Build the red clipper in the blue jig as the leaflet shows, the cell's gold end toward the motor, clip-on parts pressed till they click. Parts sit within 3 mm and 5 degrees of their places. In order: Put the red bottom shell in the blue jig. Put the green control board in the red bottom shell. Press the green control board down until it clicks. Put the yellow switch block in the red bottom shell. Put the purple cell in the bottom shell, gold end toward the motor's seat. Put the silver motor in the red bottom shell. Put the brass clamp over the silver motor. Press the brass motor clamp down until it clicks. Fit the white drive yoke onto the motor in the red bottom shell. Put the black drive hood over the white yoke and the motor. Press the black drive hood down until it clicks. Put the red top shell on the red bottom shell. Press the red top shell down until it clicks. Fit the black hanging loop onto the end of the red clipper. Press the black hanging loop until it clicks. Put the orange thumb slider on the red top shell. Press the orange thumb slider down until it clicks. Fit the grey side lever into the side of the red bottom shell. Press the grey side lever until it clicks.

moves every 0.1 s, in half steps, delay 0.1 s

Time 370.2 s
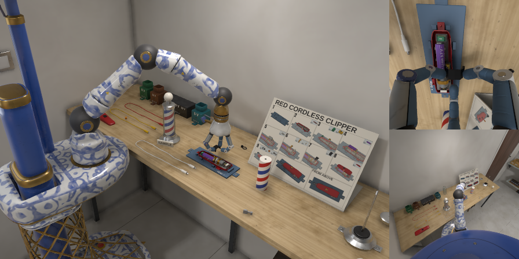C531 R532703539499600500594501534031t500475633i522514633m483510630e458603546

R543508416
R531516444
R516520472
R507522490
R501514498
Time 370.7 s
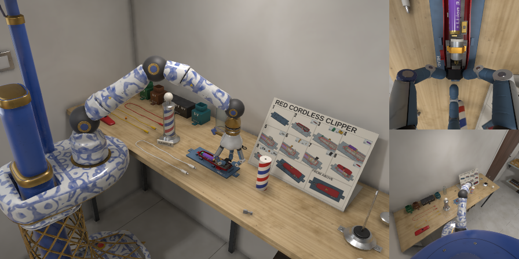C531 R541706522499600499595501532031t500475633i522514633m483510630e467611536

R499506502501502498500
R499500502
hold
hold
R500500507500496500500
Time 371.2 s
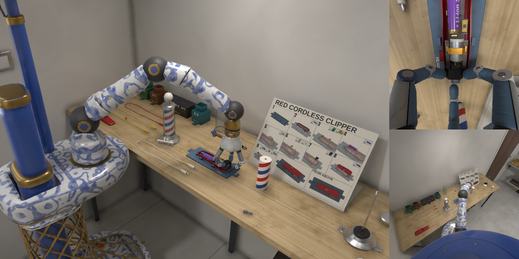C531 R540708522500600500595500531031t500475633i522514633m483510630e468611536

R498500513500492500500
R497508512
R497514505
R500510500
hold
